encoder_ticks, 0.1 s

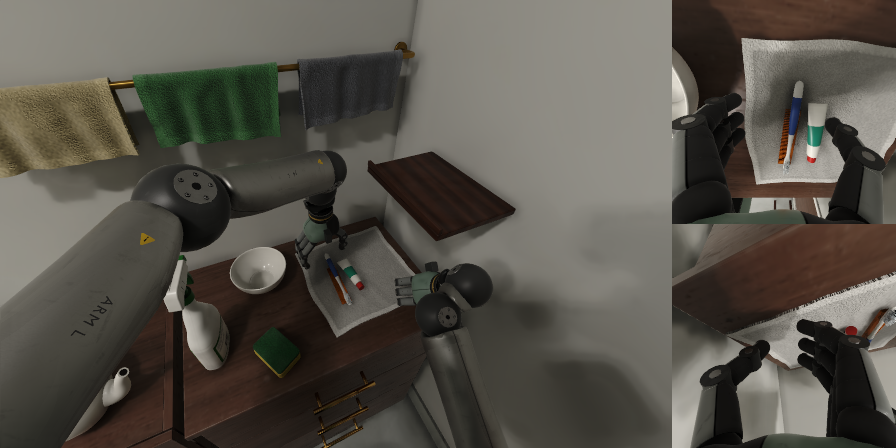R joints 1 3 -6 125 63 -95 -144, 515 -264 53, 53 9 -84, 0 99 10, 33, tips 0 -26 144, 23 23 147, 0 25 146, -23 23 147. L joints 97 -14 -128 44 -62 28 -100, 660 -48 78, 9 -1 -100, 26 -96 3, 96, tips 0 59 145, 23 -55 147, 0 -55 146, -23 -55 146. Torso joints 723. Base. Head -8 42. Camera 138 -12 657, 73 -10 -67, -14 -99 0
2057,2077,1985,3465,2767,969,409,33,0,-26,144,23,23,147,0,25,146,-23,23,147,3153,1886,593,2547,1345,2367,913,96,0,59,145,23,-55,147,0,-55,146,-23,-55,146,723,0,0,2048,1957,2525

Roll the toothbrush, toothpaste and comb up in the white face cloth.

2059,2104,1932,3465,2754,975,460,31,0,-25,144,23,23,147,0,23,146,-23,23,147,3148,1875,578,2524,1343,2381,905,81,0,53,144,23,-45,147,0,-44,146,-23,-44,146,723,0,0,2048,1957,2525
